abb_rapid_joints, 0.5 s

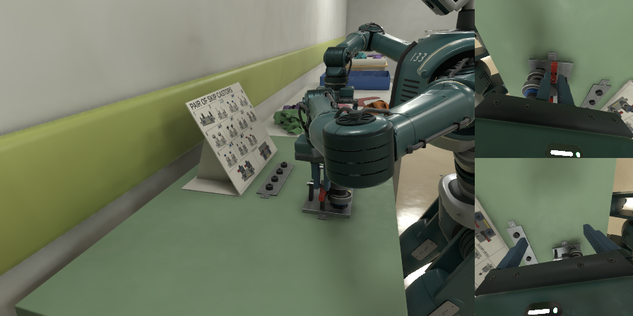R joints 115 53 -110 134 -79 80 -13, 318 -181 1000, 0 0 -100, -100 -1 0, 110. L joints 77 59 -84 136 86 -80 157, 306 154 938, -3 -21 -98, 99 -15 0, 14. Torso joints 400. Base. Camera 213 946 1290, 34 -88 -34, -94 -35 -4
T_ROB_R: MoveAbsJ [115.3,53.1,-109.9,134.2,-78.6,80.5,-13.3], vmax, fine, tool0;
T_ROB_R: g_MoveTo 110.0;
T_ROB_L: MoveAbsJ [77.2,58.9,-84.0,135.8,86.5,-80.0,157.4], vmax, fine, tool0;
T_ROB_L: g_MoveTo 13.7;
Set_torso [400.4];
Set_base [0.0,0.0,0.0];

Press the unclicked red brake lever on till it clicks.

T_ROB_L: MoveAbsJ [80.6,46.4,-87.7,134.3,82.3,-91.0,158.5], vmax, fine, tool0;
T_ROB_L: g_MoveTo 0.0;
Set_base [-0.2,-0.1,0.0];
